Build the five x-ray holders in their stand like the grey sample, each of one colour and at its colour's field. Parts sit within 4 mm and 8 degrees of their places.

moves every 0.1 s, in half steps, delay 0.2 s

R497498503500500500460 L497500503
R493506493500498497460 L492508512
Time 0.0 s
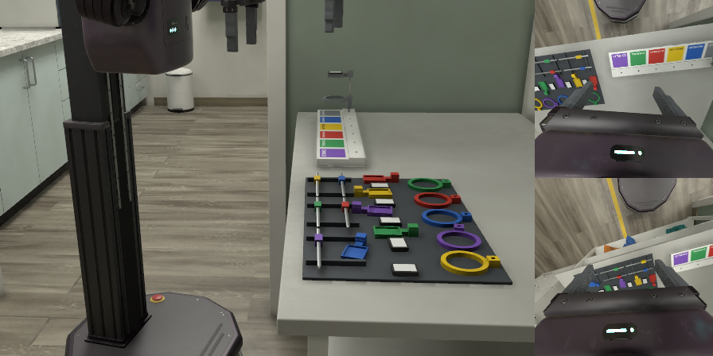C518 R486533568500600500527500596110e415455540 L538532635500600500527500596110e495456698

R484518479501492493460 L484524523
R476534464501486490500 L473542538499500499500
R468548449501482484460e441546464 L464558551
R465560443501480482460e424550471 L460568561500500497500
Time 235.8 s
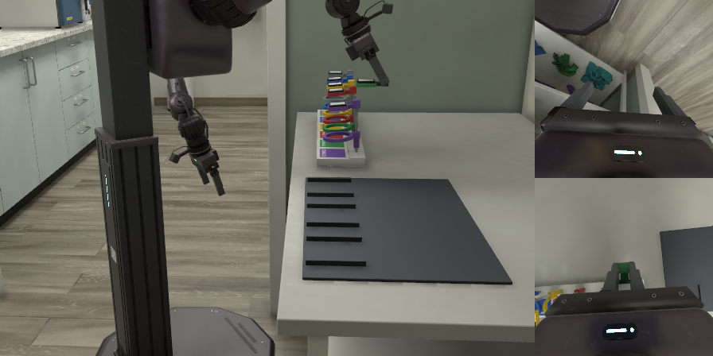C518 R568564633550586496492499400017e541471572 L454662714526596514452500588110e414539754

R440524553e491496592
R452520537e483490571
R467514521e481488547
Re489494520
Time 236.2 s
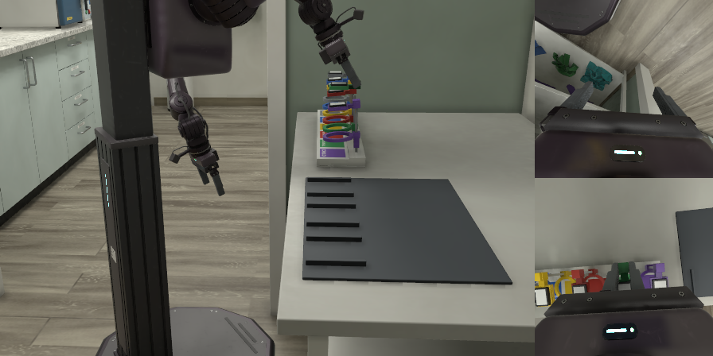C518 R554569648550586496492499400017e539466595 L454662714526596514452500588110e414538754

hold
hold
hold
hold
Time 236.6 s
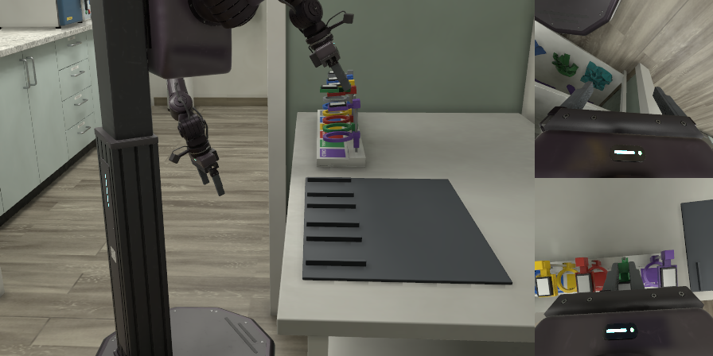C518 R550571651550587496492500400017e537464601 L454662714526596514452500588110e414539754

R499498499
R500498497
hold
hold
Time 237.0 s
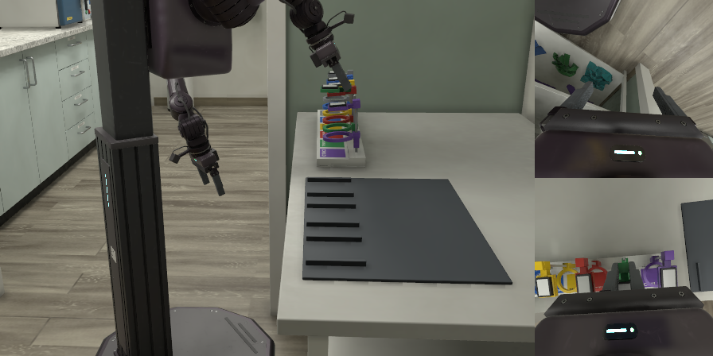C518 R550571651550587496492500400017e537464601 L454662714526596514452500588110e414539754

hold
R510500495501500499500
R518502495500500497500
R520502494500500497500
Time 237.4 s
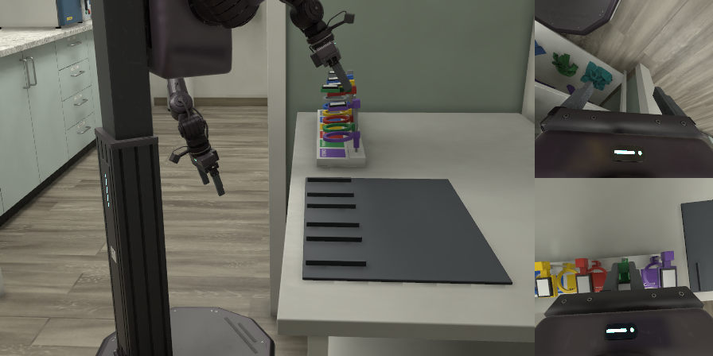C518 R550571651550587496493500400017e537464601 L454662714526596514452500588110e414539754

R518502495501500496500
R510508495
R501516496
R500522497
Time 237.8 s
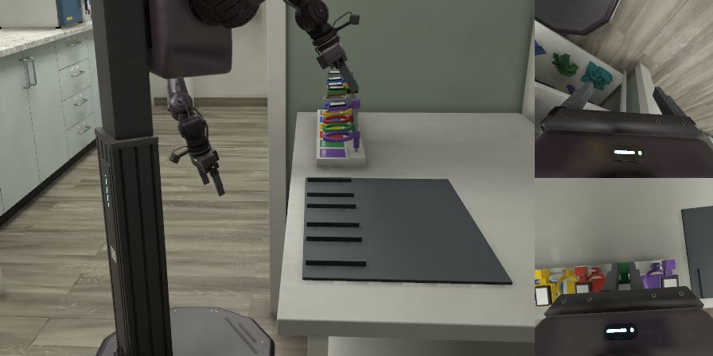C518 R555572651552585496492500400017e537465600 L454662714526596514452500588110e414539754

R500524497
R499516499
hold
hold
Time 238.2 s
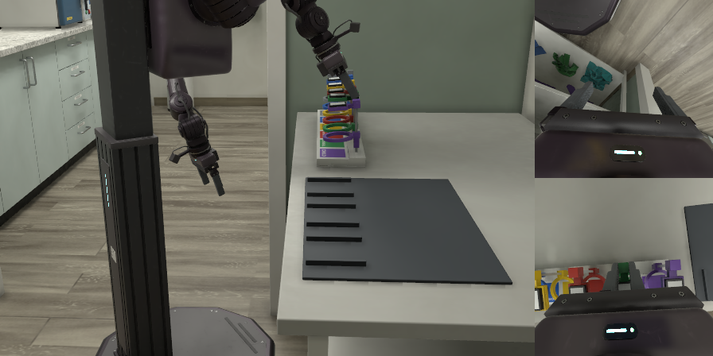C518 R555577651552585496492500400017e539468602 L454662714526596514452500588110e414539754

hold
R500500497500500500519
hold
hold
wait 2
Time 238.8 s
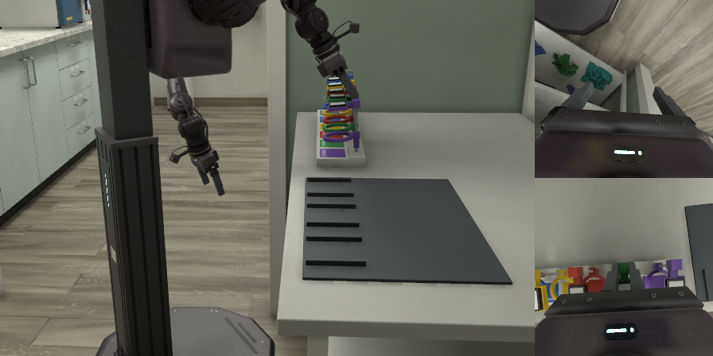C518 R555577651553585496493500400017e539468603 L454662714526596514452500588110e414539754

R498500496
R498496496
R500478497
R499456499500500500534
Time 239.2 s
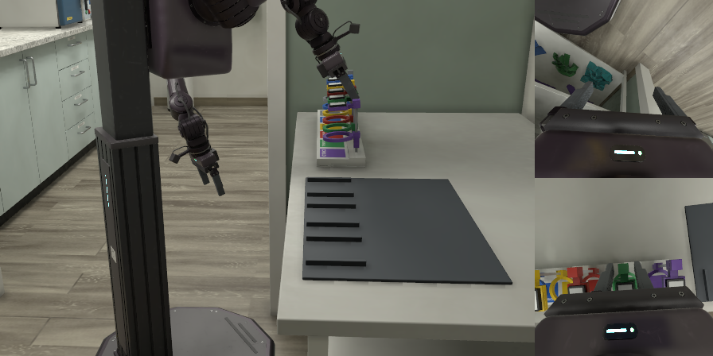C518 R555577651552585496493500400036e539468603 L454662714526596514452500588110e414539754

R498432496e479462470
R498412496e470452462
R500406497e453442462
R500410497e450448465
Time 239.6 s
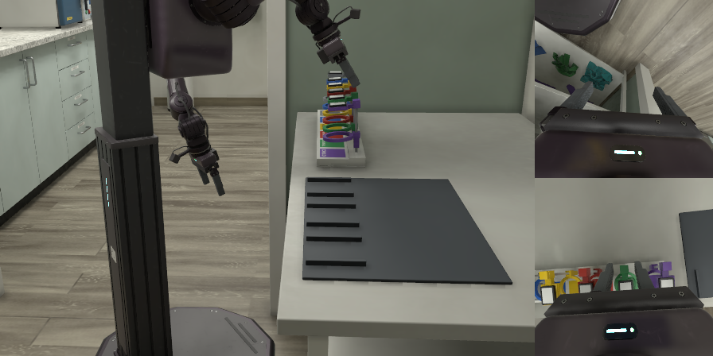C518 R555565650552585496493500400046e536463599 L454662714526596514452500588110e414539754

R499426499e466466472
R499448499
R501474499
hold
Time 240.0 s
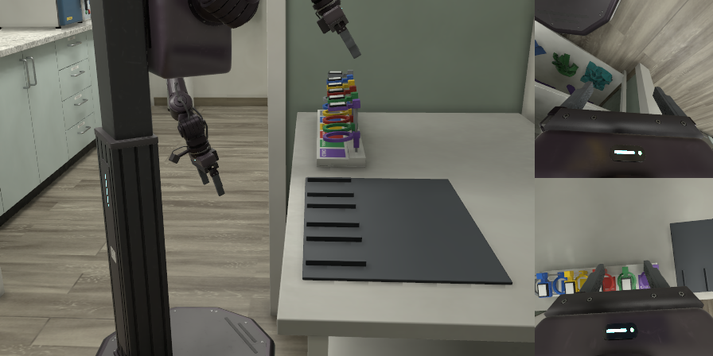C518 R554548651552585496493500400070e527453590 L454662714526596514452500588110e414539754

hold
R498500496
hold
hold
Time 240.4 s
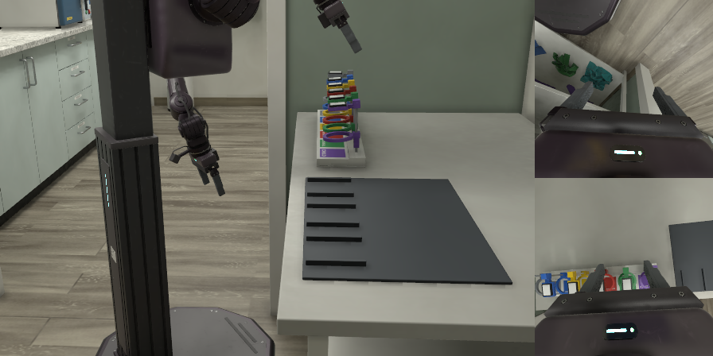C518 R555546651552585496493500400070e526452589 L454662714526596514452500588110e414539754

R498500496
hold
hold
hold
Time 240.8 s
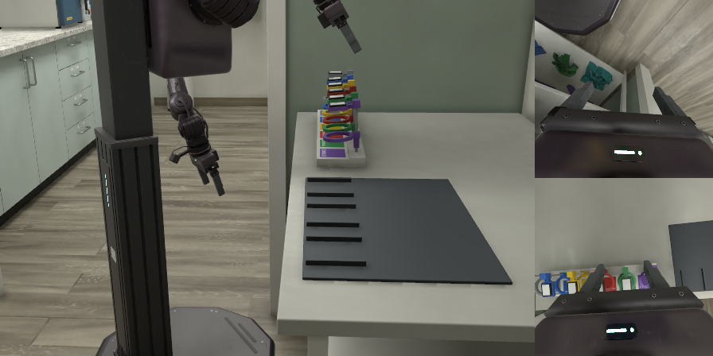C518 R555546651552585496493500400070e526452589 L454662714526596514452500588110e414539754

hold
hold
hold
hold
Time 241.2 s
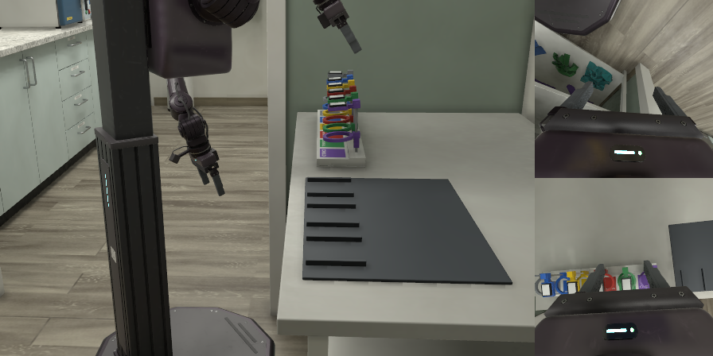C518 R555546651552585496493500400070e526452589 L454662714526596514452500588110e414539754

done
